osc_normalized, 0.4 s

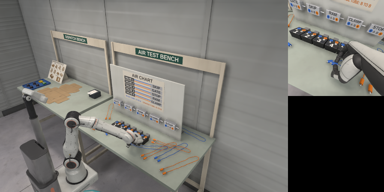R 504 -184 887, 0 37 -93, 100 1 0, 0, tips 25 50 155, 26 80 157, 9 65 88, -14 62 78, -32 60 71. Base. Camera -444 -1140 2063, 68 57 -46, 63 -77 -2

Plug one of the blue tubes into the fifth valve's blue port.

[-0.001, 0.001, 0.051, 0.000, 0.000, 0.000, 1.00, 0.000, 0.000, 0.000, 0.000, 0.000, 0.000, 0.000, 0.000, 0.007, 0.000, 0.000, 0.000, 0.000, 0.000, 0.000, 0.000, 0.000, 0.000]
